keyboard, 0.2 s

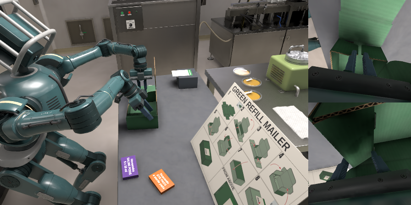R -49 580 797, 54 84 -3, -2 5 100, 59. L -90 580 988, 2 98 -18, 100 -2 1, 17. Base. Camera 648, -3 55 84, 100 5 0

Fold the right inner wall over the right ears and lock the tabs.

R> a1 f10 k3 x8 L> z4
